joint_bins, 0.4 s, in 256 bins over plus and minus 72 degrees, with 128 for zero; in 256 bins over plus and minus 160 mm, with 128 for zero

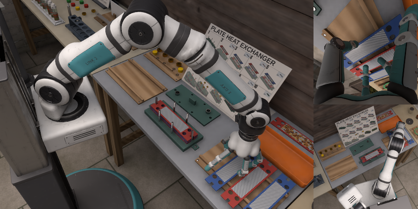R joints 35 43 89 0 47 43, 549 -344 66, 0 0 -100, 21 -98 0, 68, tips 0 -42 147, 109 -35 132, 25 35 147, -25 34 146, -112 -37 129. Torso joints 667. Base. Camera 50 -701 886, 31 63 -71, 90 -43 2

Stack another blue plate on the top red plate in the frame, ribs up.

128 134 127 128 124 129 111 128 128 128 128 128 128 128 128 128 128 128 128 128 128 128 128 128 128 128
